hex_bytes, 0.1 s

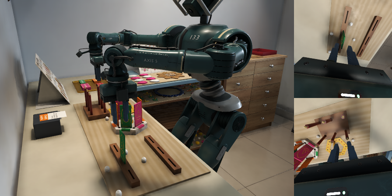R -267 322 1219, 0 100 1, -41 0 91, 25. L -93 327 707, 1 100 0, 91 -1 42, 26. Base. Camera 1294, 0 34 94, 100 1 0

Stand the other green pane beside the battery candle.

800800800800800800C4D7FA7FA856800800800C34800800800
